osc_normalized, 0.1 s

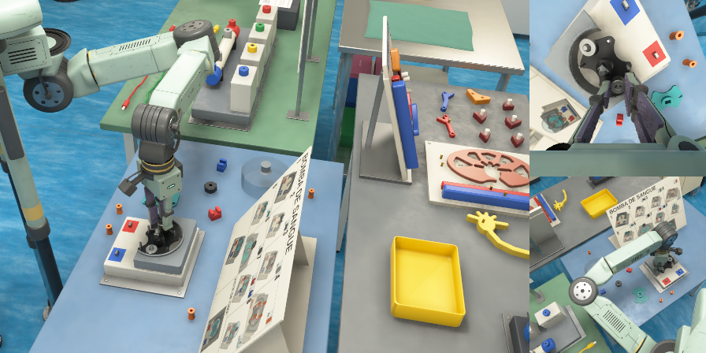R 330 -421 91, 0 0 -100, -18 98 0, 21. Base. Camera 41 -1254 975, 41 63 -66, 86 -50 6

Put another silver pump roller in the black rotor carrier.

[0.000, 0.000, -0.004, 0.000, 0.000, 0.000, 0.47, 0.000, 0.000, 0.000]
